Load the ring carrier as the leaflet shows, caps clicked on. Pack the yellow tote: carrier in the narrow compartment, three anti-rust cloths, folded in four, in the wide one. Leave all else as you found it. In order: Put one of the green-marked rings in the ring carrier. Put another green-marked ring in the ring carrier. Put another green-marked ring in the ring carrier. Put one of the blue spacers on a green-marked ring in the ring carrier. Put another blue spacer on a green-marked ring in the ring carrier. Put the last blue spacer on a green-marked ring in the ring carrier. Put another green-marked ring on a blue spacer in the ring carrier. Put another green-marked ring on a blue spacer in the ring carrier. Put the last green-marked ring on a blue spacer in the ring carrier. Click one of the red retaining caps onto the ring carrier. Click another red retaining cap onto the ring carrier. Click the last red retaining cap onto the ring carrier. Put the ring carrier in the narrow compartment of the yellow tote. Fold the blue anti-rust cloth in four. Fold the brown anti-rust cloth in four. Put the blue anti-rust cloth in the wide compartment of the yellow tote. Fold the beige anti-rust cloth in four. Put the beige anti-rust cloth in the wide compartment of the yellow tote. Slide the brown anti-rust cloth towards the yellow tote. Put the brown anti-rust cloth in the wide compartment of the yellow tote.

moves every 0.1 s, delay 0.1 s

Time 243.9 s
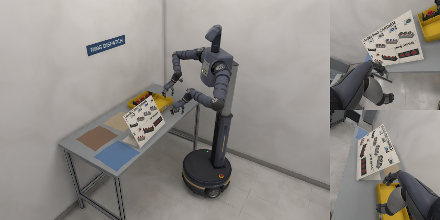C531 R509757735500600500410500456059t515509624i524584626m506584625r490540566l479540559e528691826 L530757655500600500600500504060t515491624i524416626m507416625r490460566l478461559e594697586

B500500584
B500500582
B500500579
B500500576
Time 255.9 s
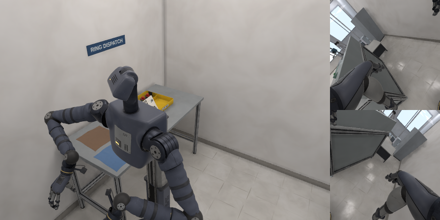C531 R371757448500600500449500414096t515488623i521606624m504606625r487607621l473601604e339690533 L432757392500600500582500558096t515512623i521394624m504394625r488393621l472397603e532734404

B536498436
B540497432
B542497429
B544497426
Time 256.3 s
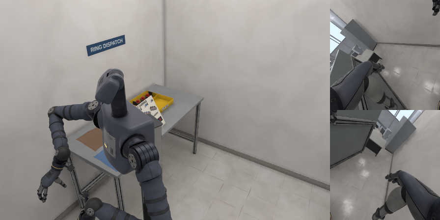C531 R353757457500600500433500426096t515488623i521606624m504606625r487607621l473601604e337690547 L401758391500600500591500541096t515512623i521394624m504394625r488393621l472397603e502734383

L500499502 B546497423
L500499502 B547496419
R499500501 B548496417
B549496417
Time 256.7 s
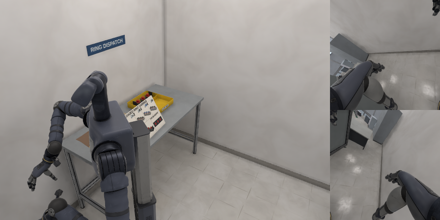C531 R332757474500600500417500444096t515488623i521606624m504606625r487607621l473601604e338690564 L364757398500600500598500518096t515512623i521394624m504394625r488393621l472397603e461734366

B550496417
B550496415
B549496416
B548496416
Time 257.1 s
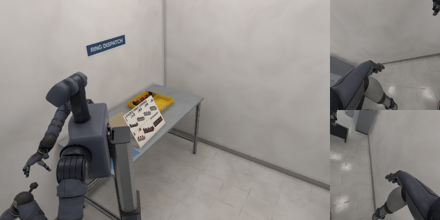C531 R315757495500600500406500466096t515488623i521606624m504606625r487607621l473601604e344690581 L326757414500600500600500492096t515512623i521394624m504394625r488393621l472397603e412734359

B548496418
B547496420
B545496423
B544496426
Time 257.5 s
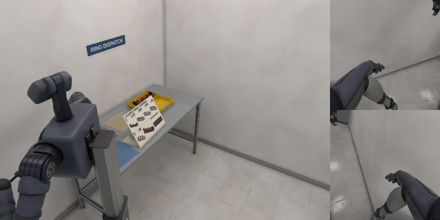C531 R304757520500600500400500491096t515488623i521606624m504606625r487607621l473601604e354690596 L295757438500600500595500468096t515512623i521394624m504394625r488393621l472397603e365734364

B542496431
B539497435
B536497440
B533497444
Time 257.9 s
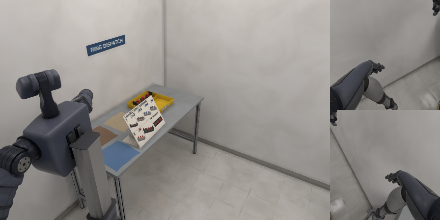C531 R300757543500600500401500512096t515488623i521606624m504606625r487607621l473601604e365690607 L274758465500600500586500449096t515512623i521394624m504394625r488393621l472397603e325734378

R501500499 B530498449
B527498456
B524498462
B520498468
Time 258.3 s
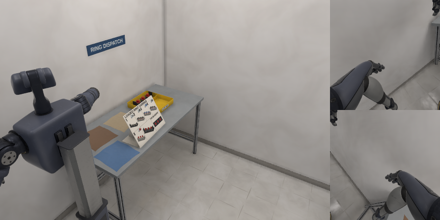C531 R301757560500600500404500527096t515488623i521606624m504606625r487607621l473601604e375690613 L262757487500600500577500436096t515512623i521394624m504394625r488393621l472397603e299734394

B516499475
L501499498 B512499481
R501499498 B508499487
R500499498 B503499493
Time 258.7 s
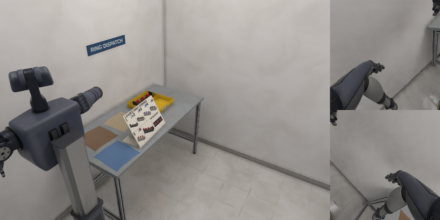C531 R301757568500600500406500534096t515488623i521606624m504606625r487607621l473601604e379690616 L258757498500600500572500431096t515512623i521394624m504394625r488393621l472397603e286734403

L500500498 B501499494
B501499489
B501499481
L501500502 B502499473
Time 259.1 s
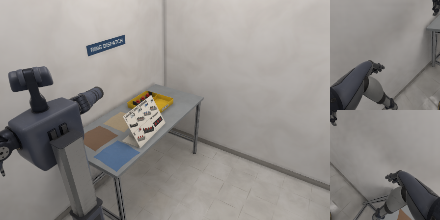C531 R302757569500600500407500536096t515488623i521606624m504606625r487607621l473601604e381690616 L257757499500600500571500429096t515512623i521394624m504394625r488393621l472397603e283733405

R501500502 B503499465
B504499459
B505499453
B506499446
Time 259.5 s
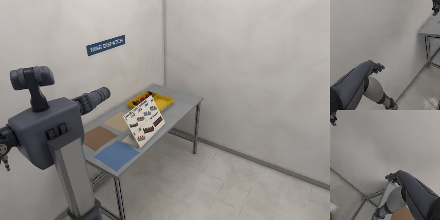C531 R311757577500600500411500546096t515488623i521606624m504606625r487607621l473601604e393690615 L259757513500600500563500422096t515512623i521394624m504394625r488393621l472397603e275734414

B506499440
L500500501 B506498435
B506498430
B507498426
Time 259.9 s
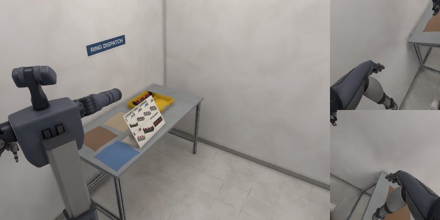C531 R328757587500600500421500562096t515488623i521606624m504606625r487607621l473601604e415690609 L265757534500600500547500412096t515512623i521394624m504394625r488393621l472397603e263734433

R501500500 B507498423
R501500500 B508498420
B508498418
B508498418
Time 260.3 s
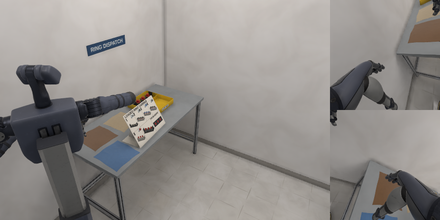C531 R352757594500600500438500579096t515488623i521606624m504606625r487607621l473601604e441690596 L278757558500600500524500403096t515512623i521394624m504394625r488393621l472397603e252734461

B507498419
B507498419
B507498419
B507498422
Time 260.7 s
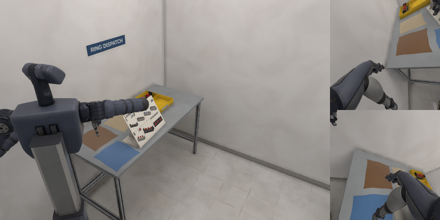C531 R377757596500600500459500591096t515488623i521606624m504606625r487607621l473601604e464690576 L297757579500600500500500400096t515512623i521394624m504394625r488393621l472397603e248734491

B507498426
B506498431
B505498436
B505498441
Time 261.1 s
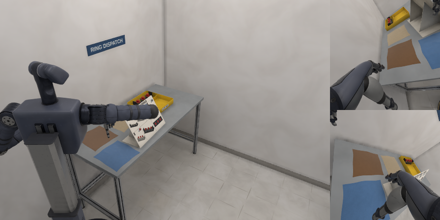C531 R400757593500600500480500598096t515488623i521606624m504606625r487607621l473601604e481690553 L317757594500600500478500402096t515512623i521394624m504394625r488393621l472397603e251734519

B505498446
B504498454
R499500501 B502498462
L499500500 B501498469
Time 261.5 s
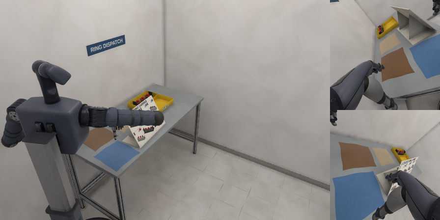C531 R415757588500600500495500600096t515488623i521606624m504606625r487607621l473601604e489690535 L333757601500600500464500407096t515512623i521394624m504394625r488393621l472397603e256734538

B501498475
B500498482
R499500500 L499500500
hold
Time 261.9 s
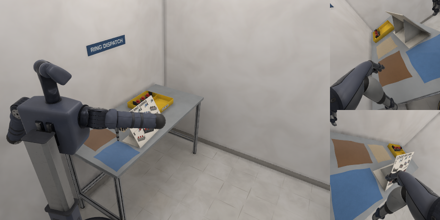C531 R420757585500600500501500600096t515488623i521606624m504606625r487607621l473601604e492690527 L340757603500600500458500409096t515512623i521394624m504394625r488393621l472397603e260734546

hold
hold
R501505499500502500500t500507501i500493501m500492500r500492500l499493504 L505505501500501500500t500489501i500507501m500508500r500508500l500506503 B500500500
R502511499500504500500t500512501i500488501m500487500r500488500l500489505 L511510502500502500500t500484501i500512501m500513500r500512500l500510505
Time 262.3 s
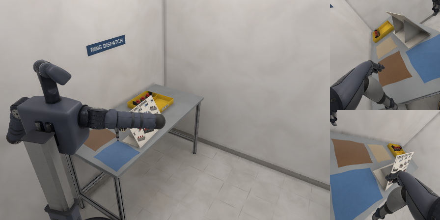C531 R420757585500600500502500600096t515488623i521606624m504605625r487607622l473601604e491690526 L339758603500600500458500409096t515511623i521395624m504394625r488394621l472398603e260734547

R504519499500507500500t500513501i500486501m500488500r500488500l500488504 L519518505500503500500i500513500m500512500r500512500l500510505
R505525498501510500500t500513500i500488500m500488500r500488500l500495502 L526525506500504500500t500488500i500511500m500512500r500512500l500510503
R506532496501512500500t500505500i500499500m500498500r500493500l500498500 L531530507501505500500t500494500i500505500m500511500r500511500l500504501
R507537496500514500500t500512500i500495500m500496500r500493500l500499500 L534533508501506499500t500495500i500506500m500505500r500505500l500504500
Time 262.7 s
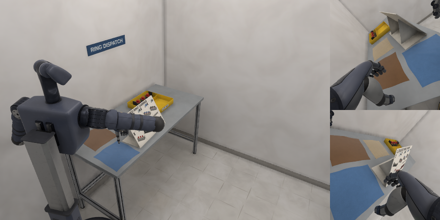C531 R421766584500600501514499599069t515504624i521588626m504589625r488590622l473588609e490695526 L348767605500600500453500411067t515493624i521411625m504411625r488410621l472412609e266737548

R507539496500515500500t500503500i500497500m500497500r500497500l500498500e489522504 L536535509501507499500t500499500i500501500m500499500r500504500
R507540497501516500500t500504500m500495500r500496500e488522504 L536535509501507499500t501490500i500505500m500501500
R507540497501516499500t500502500m500499500e487523503 L536535509500506499500t500499500i500503500m500503500
R507539496500515499500t501518498i500492500m500496500 L535535509501506499500t501492500i500506500
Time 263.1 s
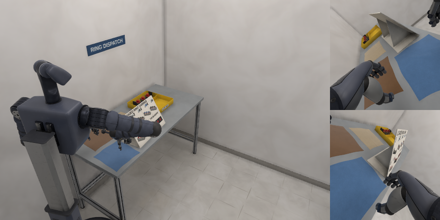C531 R425783582500600501536499593061t515510624i521586626m504586625r488585622l473586609e485705527 L364782609500600500445501417057t515487624i521415625m504414625r488416621l472414609e278742550

R506536496500514500500t500499500i500497500m500498500 L535535508501506499500t500504500i500501500
R506532497501512500500t500495500 L534533508501506499500i500499500
R504525498501509499500 L528529507501506500500
R502519499500506500500 L521524505501504500500
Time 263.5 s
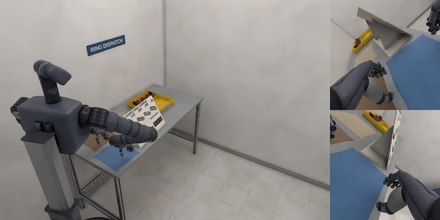C531 R427798581501600501553498585056t515512624i521582626m504584625r488584622l473586609e480714527 L379796613501600501437501422057t515489624i521417625m504417625r488416621l472414609e291745554

R501515500500503500500 L513520503500502499500
R501514499e495504503 L506517502
R500514499 L502515501
R499513500 L501514500
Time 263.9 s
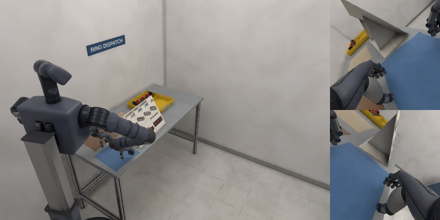C531 R428805581501600501557498582058t515510624i521583626m504584625r488584622l473586609e477718527 L383805614501600501435501424058t515490624i521417625m504417625r488416621l472414609e298745555

R500512500 L500514499
R501510500 L500512499
R500506500 L500507500
L500502500
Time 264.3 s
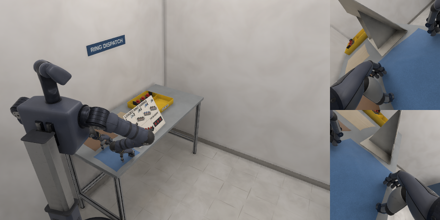C531 R428810581501600501556498583058t515510624i521583626m504584625r488584622l473586609e475720527 L384810614501600501435502424058t515490624i521417625m504417625r488416621l472414609e300746554

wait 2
R500500499 L499501500
R500502499
R500503500 L500502500
R500503500
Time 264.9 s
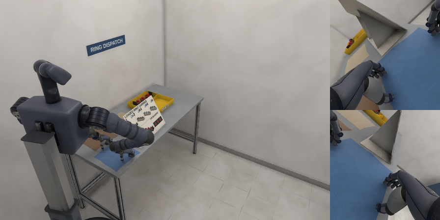C531 R428811581501600501556498583058t515510624i521583626m504584625r488584622l473586609e474721527 L383811614501600501435502424058t515490624i521417625m504417625r488416621l472414609e300746554

R500503500 L500501500
R500503500 L500501500
R500503500 L500502500
R500503500
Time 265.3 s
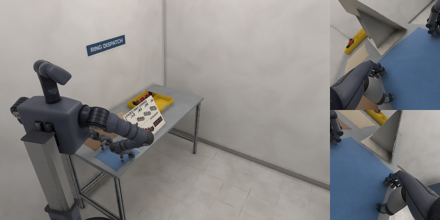C531 R428812581501600501556498583058t515510624i521583626m504584625r488584622l473586609e474721527 L383811614501600501435502424058t515490624i521417625m504417625r488416621l472414609e300746554

R500503500 L500501500
R499503500 L500502500
R500504500
L500501500
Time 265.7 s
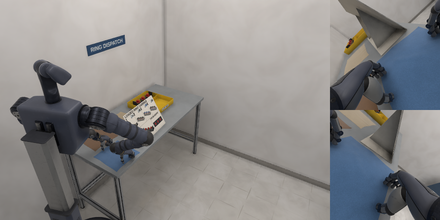C531 R428813581501600501556498583058t514510624i521583626m504584625r488584622l473586609e473722527 L384812614501600501435502424058t515490624i521417625m504417625r488416621l472414609e300746554

L500501500
hold
R500503499t502501501
Rm499500500
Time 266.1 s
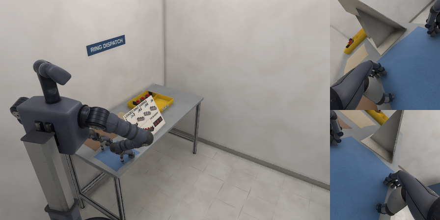C531 R428813581501600501556499583058t514510624i521583626m504584625r488584622l473586609e473722527 L383812614501600501435502424058t515490624i521417625m504417625r488416621l472414609e300746554

hold
L500501500
R501503499t503501500 L500502500
hold
L501501501
L501502501
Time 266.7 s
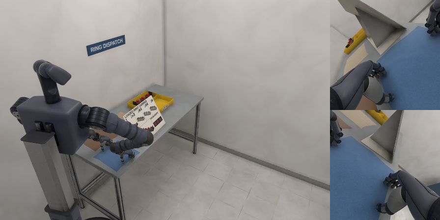C531 R428813581500600501556499583058t514510624i521583626m504584625r488584622l473586609e473722527 L383813614501600501435502424058t515490624i521417625m504417625r488416621l472414609e300746554

hold
Rt503501500 L500502500
Lt500499500
Rt501505500i500498500m501499500r500494500l500494500 L500503500t500496500i500502500m500501500r500506500l500506500
Rt501514499i500493500m501496500 Lt501488499i500506500m500503500
Rt502523497i500489499m500494499r500495500 Lt501495500i500502500m500501500
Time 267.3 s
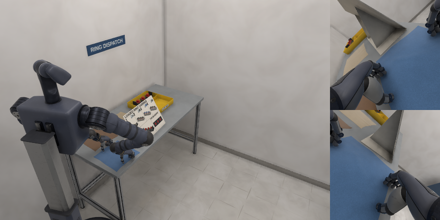C531 R428813581501600501556499583057t515511624i521582626m504584625r488583622l473584610e473722527 L384813614501600501435501424059t514490624i521417625m504417625r488418622l472416609e301746554

Rt501521497i500489499m500493499r500496500l500497500 Lt501486499i500507500m500504500r500503500l500503500
R501503500t501512498i500492499m500493499r500493500l500494500 Lt502480497i500511499m500507499r500504500l500504500
Rt500501500m500494500r500492500l500492500 Lt501484498i500509499r500504500
R500503499t499497502r500493500l500492500 Lt501493499i500506499m500507499r500506500l500506500
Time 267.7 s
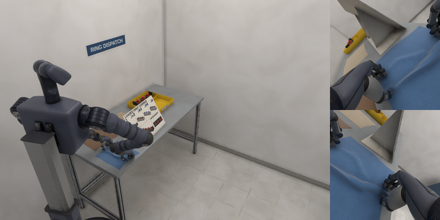C531 R428813581501600502556498583025t516533622i521571625m504576624r488575622l473578610e473722527 L384813614501600501435501424038t515476623i521426625m504421625r488424622l472422609e301746554

Rt499495502m500497501r500495500l500494500 Lt500501501m500505500r500507500l500507500
Rt499495502i500500501r500496500 L499502500t499504501r500506500
Ri500500501r500497500l500497500 L499503500t499504501i500500501m500502501r500504500l500504500
Rm500498500r500497500 Lt499505501r500503500
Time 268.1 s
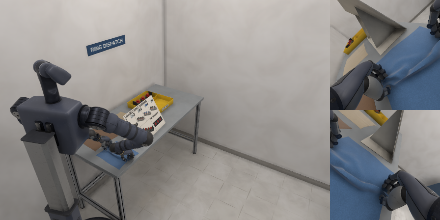C531 R428813581501600502557498582023t516532623i521568625m504571625r488567622l472569610e473722527 L384813614502600501435502424024t516469623i521431624m504429624r488431622l472430609e301746554

Ri500499500l500498500 Ll500502500
Rt500495501i500501500m500499500r500499500l500499500 Lt500505501i500498500r499500500l500500501
Rt500491501i500504500m500503500r500505500l500505500 Lt500507501i500495500m500497500r500495500l500495501
Rt499487501i500508500m500507500r500511500l500511500 Lt500511501i500492500m500494500r500490500l500490500
Rt499486501i500508500m500507500r500512500l500512500 Lt499512501i500493500m500493500r500490500l501490499
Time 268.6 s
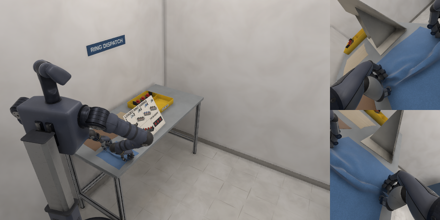C531 R428813581501600502557498582024t516530623i521569625m504570625r488566622l472568610e473722527 L384813614502600501435502424028t516472623i521430625m504429625r487432622l472430610e301746554

Rt500487501i500507500 Lt499512501
Rt500488501i500503500 Lt500511501r500497500l500497500
R500503498t500489501 Lt500510501
Rt500490501
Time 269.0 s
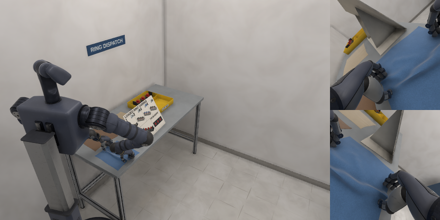C531 R428813581501600502556498582042t515520623i521578625m504577625r488577622l472580610e473722527 L384813614501600501435502424043t515481624i521423625m504422625r487423622l473420609e301746554

Rt501502500i500499500r500495500l500495500 L498503499t500498500i500501500r500505500l500505500
Rt501514499i500495500m500498500 Lt501487499i500505500m500503500
R501503499t502525495i500489498m500495499 L499503500t502476496i500511499m500505500
Rt503531492i500485498m500492499 Lt503471493i500513498m500507499l500502500
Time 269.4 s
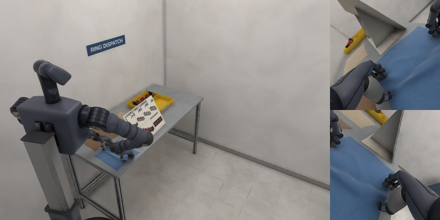C531 R427813581500600501556499583043t515518624i521576625m504577625r488574622l472576610e473722527 L384813614501600501435501424043t515481624i521425625m504423625r487426622l472424609e301746554

Rt502524492i499486497m500491498r500497500l500497500 Lt502477492i500513497m500508498r500504500l500504500
Rt501508498i500493499m500494499r500495500l500495500 Lt500493498i500507499m500507499r500506500l500507500
R500502499t499495504i500499501m500497501r500493500l500493500 L499502499t499505503i500501501m500504501r500507500l500507500
Rt499491505i500502501r500494500l500494500 L499502499t499509505i500498502r500505500l500505500
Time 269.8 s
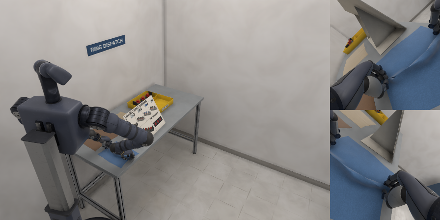C531 R428814581501600501556498583001t517547617i521561623m504567623r488570622l472572610e473722527 L384814614501600501435502424004t517454617i521438623m504432623r487431622l472429609e301746554

Rt499491504i500503501r500495500l501495500 Lt499509504r500504500l500504500
R500503499t499493503i500502501m500499501r500496500l501496500 Lr500504500l500504500
Rt499495502i500502501m500500501 Lt499504502
Rt499494502i500503501 L499504500t499504502i500497501m500500501
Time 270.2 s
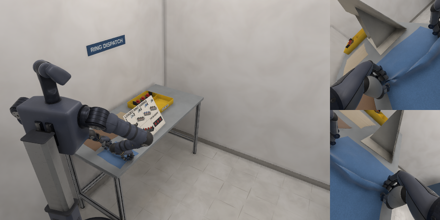C531 R428814581501600502556498582010t516539622i521562624m504565624r488563622l473565610e473722527 L384813614502600502435502424012t516463622i521438624m504434624r487437622l472435609e301746554

Rt499493502m500501501r500501500l500501500 L499504500t499505502r500499500l501500500
Rt499490502i500505501m500503501r500504500l499504500 L499504500t499509502i500495501m500498501r500496500l500495500
Rt499486502i500507501m500505501r500508500l500508500 L499504500t499513502i500493501m500495501r500492500l500491500
Rt500486502m500506501r500508500l500508500 Lt500514501i501493500r500491500l500491500
Rt500486502i501505501m500505501r500506500 L499504500t500514501i501494500m500495500r500494500
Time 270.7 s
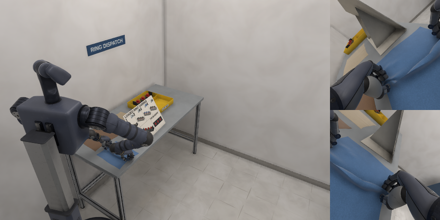C531 R428813581501600502556498582018t515534623i521567625m504567625r488566622l472568610e473722527 L384813614502600501435502424018t515466623i521433625m504432625r487434622l472432609e301746554

R500503499t500487502i501504501m500504501 Lt500513501i500497500
Rt500487502i500502500m500503500 L499503500t500511501i500499500
Rt500489501 Lt500509501i500501500
Rt500501500i500497499m500498499r500493500l500494500 Lt500497500i500502500m500501500r500505500l500504500
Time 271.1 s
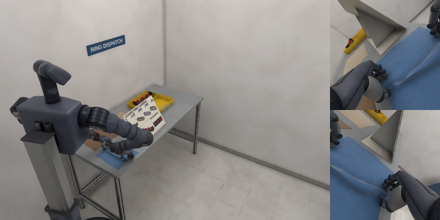C531 R428813581501600502557498582033t515524624i521572626m504572626r488572622l472573610e473722527 L384813614501600501435502424034t515477624i521428625m504428625r487428622l472426609e301746554

R500503498t501512498i500493499m500495499 Lt501482497i500508499m500504499
Rt502523494i500487497m500493498 Lt503470492i499514497m500508498
Rt504532489i499484496m500491498 Lt503469488i499515495m500509497l500502500
Rt499493502i500503501m500499501r500502500l500502500 Lt502480492i499512496m500508498r500503500l500504500
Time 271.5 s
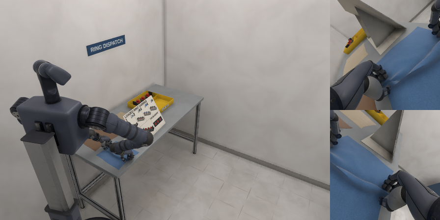C531 R428813580501600501556499583018t516534622i521565624m504568624r488565622l472568610e473722527 L384813614501600501435502424014t516463621i521436624m504432624r487433622l472430609e301746554

R500501501t499491504i500504502r500497500l500497500 L500502500t500495499i500505499m500504500r500504500l500505500
R500502500t500498502i500499501m500500501r500496500l500496500 Lt500503502i500503500m500500501r500504500l500505500
Rt499489503i500506502m500503502r500502500l500502499 Lt499506503i500502500m500499501r500504500l500504500
Rt499490502i500504501m500501501r500503500l500503499 Lt499506503i500501500m500499501
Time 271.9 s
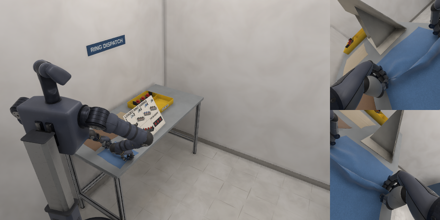C531 R428813581501600502556498582012t516537622i521562624m504565624r488563622l472565610e473722527 L384814614502600501435502424000t517453618i520440623m504438623r487437622l472435609e301746554

Rt499490502i501506501m500501501 Lt499509504i501497502m500498502r500499500l500499500
Rt500499501i501500500r500495500l500495500 L499503500t499509504i501494502m500496502r500501500l501500500
Rt501509498i500495499m500498499 Lt500503502i500496501m500498501
Rt502518494i499489497m500496498 L499504500t500499500i500499500r500502500l500502500
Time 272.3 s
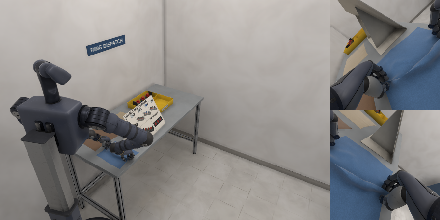C531 R428813581501600502557498582018t515532623i521565625m504565625r488565622l472567609e473722527 L384813614502600502435502424007t515461622i521440624m504437624r487438622l472436609e301746554

Rt503522491i499488496m500494498 Lt500501500
Rt503521490i499488496m500494498r500499500l500499500 L499503500t501496499i500503500m500501500
Rm500495499r500499500l500499500 L499503500t501490496i500506498m500503499
Rt502516493i500490497r500498500l500498500 Lt502485494i500508498m500504499
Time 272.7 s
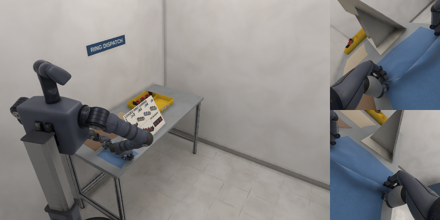C531 R428814581501600502556498583000t516545619i520558623m504559623r488561622l472563609e473722527 L384813614502600501435502424007t515460622i521439624m504437624r487440622l472438609e301746554

R501503500t502513494i500490497r500497500l500498500 Lt501489496r500501500l500501500
Rt503518491i500487495m500497499l500497500 Lt502482492i499510497m500505499
Rt503519490i499486495m500496499r500498500 Lt503479489i499513495m500506498r500501500
Ri499485495 Lt503478488i499514495m500506498r500502500l500501500
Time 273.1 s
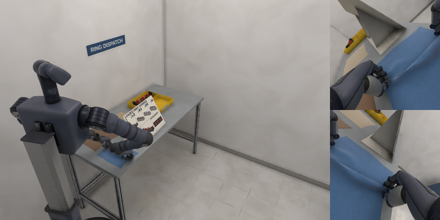C531 R428814581501600502556498582000t515546620i521558624m504557623r488558622l472560609e473722527 L384814614502600501435502424000t516454621i521441624m504440623r487441622l472439609e301746554

Rt504519490m500496499r500499500 Lm500506498l500502500
Rt504520490m500496499r500499500l501499500 Li499515495
Ri500484494m501496498r500498500 Lt503478488m501506498r500501500
Rt504521489m501495498l500498500 Lt503477488i500516494r500501500l500501500
Rt504521489 Lm501506498r500502500
